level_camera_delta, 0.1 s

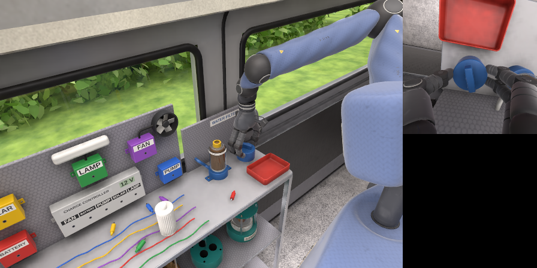R 135 616 840, 1 100 0, -73 0 -69, 64, tips 0 -44 174, 15 41 174, -15 42 175. Camera 676, -4 54 84, 100 7 0

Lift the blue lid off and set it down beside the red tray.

R500516499500511500485t500528493i500482496m500480496
